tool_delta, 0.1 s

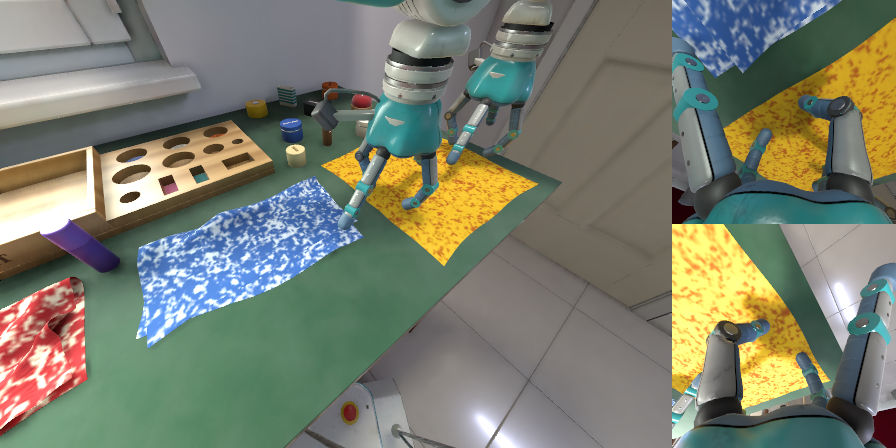R 239 200 372, -1 100 -1, 75 0 -66, 46, tips 0 -30 123, 95 0 110, 0 30 123, -96 0 108. L 75 205 247, 0 100 0, -74 -1 67, 46, tips 0 30 123, 96 0 109, 0 -30 123, -91 0 113. Base. Head -8 48. Camera 1003, 0 74 67, 100 0 0

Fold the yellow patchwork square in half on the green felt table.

R501499502t500501500i502500499m500500500r500500500 L500500501500500500499t500500500i500500500m500501500r495500496 B500500500
